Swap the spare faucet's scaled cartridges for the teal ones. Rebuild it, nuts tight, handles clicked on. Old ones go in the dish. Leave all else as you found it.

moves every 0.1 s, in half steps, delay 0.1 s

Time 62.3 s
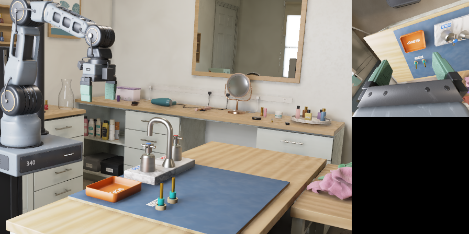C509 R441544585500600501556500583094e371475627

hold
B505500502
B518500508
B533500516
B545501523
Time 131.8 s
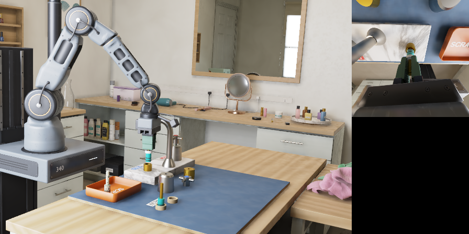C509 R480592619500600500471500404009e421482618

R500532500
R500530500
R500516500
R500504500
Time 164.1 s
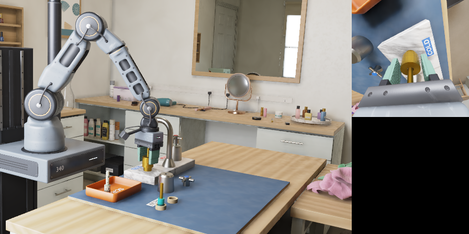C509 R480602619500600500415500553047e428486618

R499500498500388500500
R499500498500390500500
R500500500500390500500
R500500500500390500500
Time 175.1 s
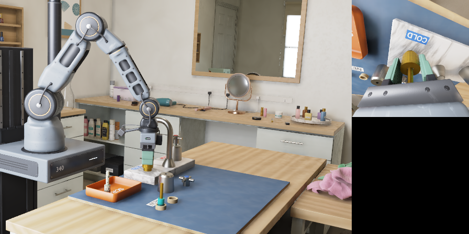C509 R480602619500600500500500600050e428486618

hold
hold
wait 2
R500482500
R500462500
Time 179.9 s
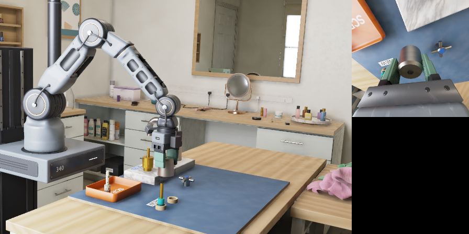C509 R496591592500600500563500578051e430488608

R466432556
R460444570
R457458575
R456470577
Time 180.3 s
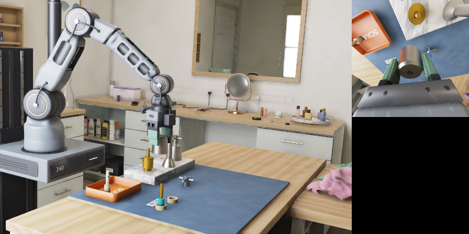C509 R488578605500600500563500578051e417480615

R458480571
R469496553
R482510530
R493510512
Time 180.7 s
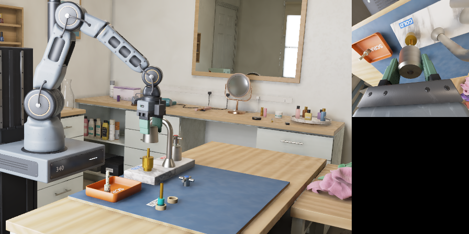C509 R480575618500600500563500578051e410478618

hold
hold
R500500500
R500502500
R500516500
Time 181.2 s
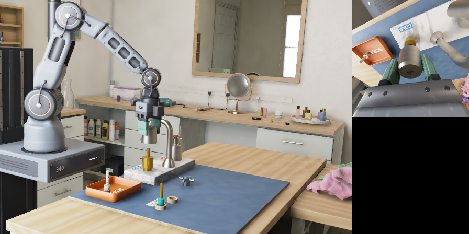C509 R480576619500600500563500578051e411478618

R500532500
R500550500
R498560501
R500560500
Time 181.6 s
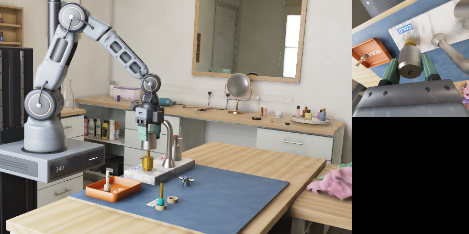C509 R480584619500600500563500578051e417480618

R500554500
R500548500
R498544501
R500538500
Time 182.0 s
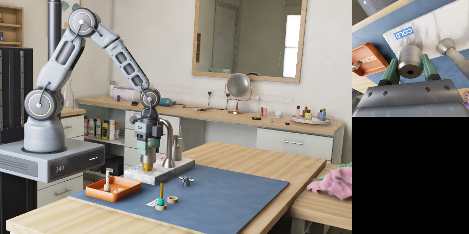C509 R480596619500600500563500578051e425484618

R500532500
R500518500
hold
hold
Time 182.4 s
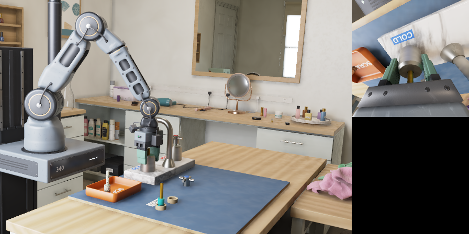C509 R480602619500600500563500578051e428486618

R500500500500500500517
hold
hold
hold
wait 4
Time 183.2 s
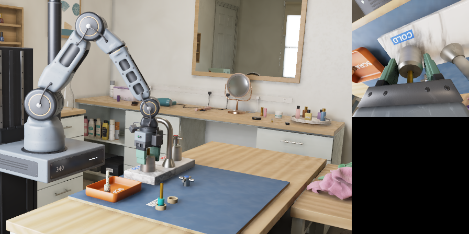C509 R480602619500600500563500578067e428486618

hold
hold
R500484500
R500464500
R500442500
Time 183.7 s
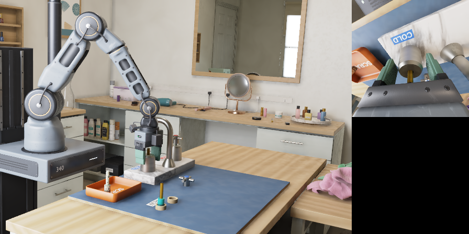C509 R480599619500600500563500578068e425484618

R501430498500498500463
R509442495500492500500
R519466492500484500500
R532496489500474500500
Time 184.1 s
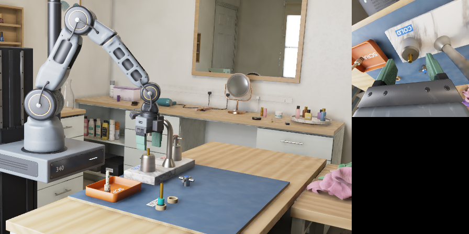C509 R481587618500600500560500580064e418481618

R543514483500468500500
R546524480498466501500
R544528481498464501500
R543528483500464500500
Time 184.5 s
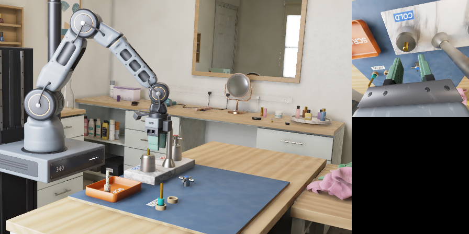C509 R490590615500600500539500592031e428486617

R545528483500464500500
R544526481500466500500
R544526481500466500500
R545526483499466498500
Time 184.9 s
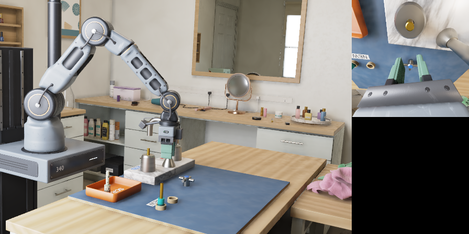C509 R500596611499600500513500599031e437492614

R545528483499466498500
R545528483500464500500
R543526483500466500500
R537522485500470500500
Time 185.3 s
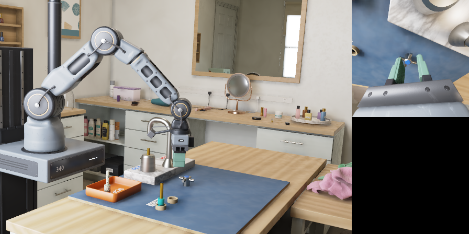C509 R510602607499600500486500599031e445500612

R530518487499476498500
R517510493499488498500
R506502498500496500500
hold
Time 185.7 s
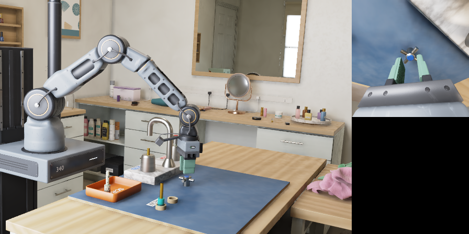C509 R515605605500600500472500596031e448504612

hold
hold
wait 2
R500512500
R500524500
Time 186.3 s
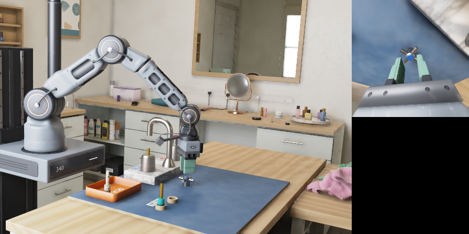C509 R515605605500600500472500596031e449504612

R500530500
R500526500500500500469
R498516501
R500506500
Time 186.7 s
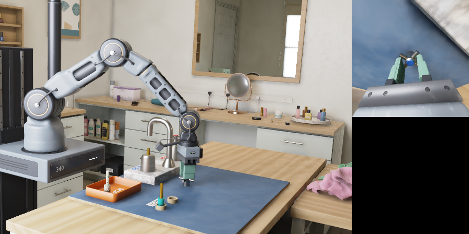C509 R515610605500600500472500596031e451507611

hold
hold
hold
hold
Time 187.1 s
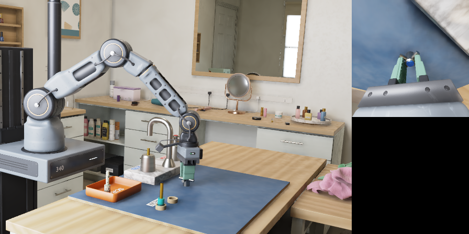C509 R515610605500600500472500596022e451507611

hold
R500486500
R498464501
R494434502
R487414504
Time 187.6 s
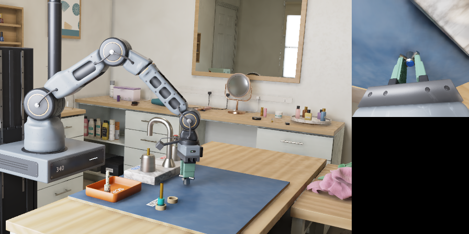C509 R515605605499600500472500596022e447503612

R476406509
R461408516500500500500
R442416523
R425426530
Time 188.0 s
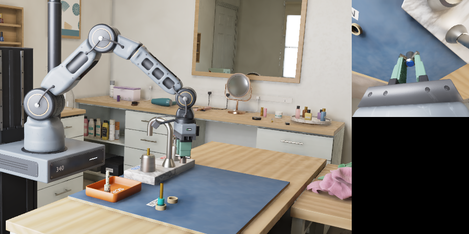C509 R508586608500600500472500596022e434490614

R412440534
R408456535
R412478534
R422496531
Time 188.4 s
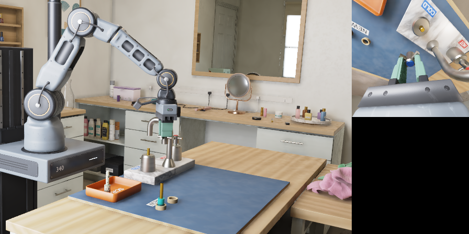C509 R489574615501600500472500596022e415480617

R448518521
R476532509
R492524502
R498508501
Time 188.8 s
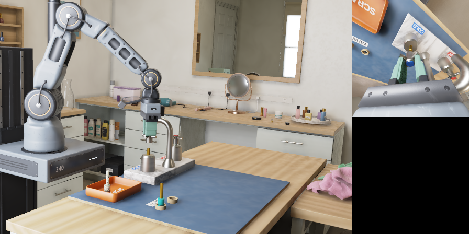C509 R480578619500600500472500596022e412479618

hold
hold
R500508500
R500516500
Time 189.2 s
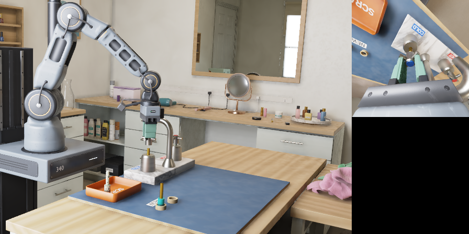C509 R480579619500600500472500596022e413479618

R500522500
R500524500
R500522500
R500520500
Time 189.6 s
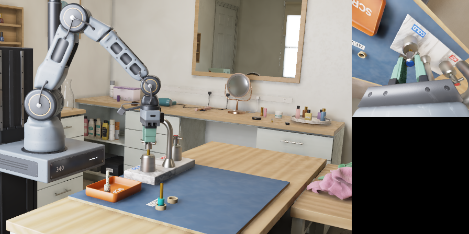C509 R480584619500600500472500596022e416480618

R500512500
hold
hold
R500514500
